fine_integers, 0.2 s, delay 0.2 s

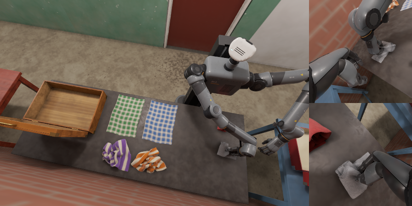R 505 194 797, 6 -57 -82, -10 81 -57, 2, tips 16 33 124, 24 51 125, 6 52 126, -13 49 122. L 457 375 933, 0 0 -100, -86 51 0, 36, tips 17 -21 124, 26 -73 125, 6 -73 124, -15 -73 121. Base. Camera 710 -406 1999, -39 -4 -92, -16 99 3
50538,19424,79740,-1840,29650,-9311,223,1641,3286,12440,2382,5117,12515,560,5202,12561,-1270,4867,12164,45668,37488,93319,-15493,27305,-34,3586,1700,-2071,12351,2592,-7326,12498,560,-7289,12424,-1495,-7338,12099,0,0,0

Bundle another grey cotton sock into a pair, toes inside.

50543,19420,79735,-1855,29648,-9316,2651,1660,2460,12329,2612,7143,12506,560,6952,12422,-1436,6554,12124,45667,37478,93321,-15493,27306,-32,3581,1711,-2083,12352,2615,-7379,12461,560,-7283,12428,-1513,-7305,12154,17,0,2
